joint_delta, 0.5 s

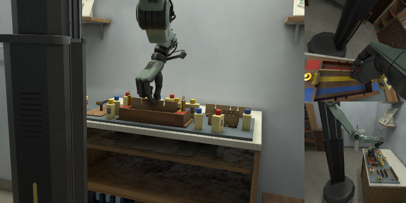R joints -80 30 53 18 -107 -140, 125 488 96, 11 8 -99, -73 -67 -14, 0, tips 19 43 148, 26 59 146, 8 52 89, -13 49 80. Torso joints 832. Base. Camera 113 -706 327, 1 98 -19, 100 0 3

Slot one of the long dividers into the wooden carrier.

R499505468497526492500t501505499i500496498m500500500r499500500 B500500500
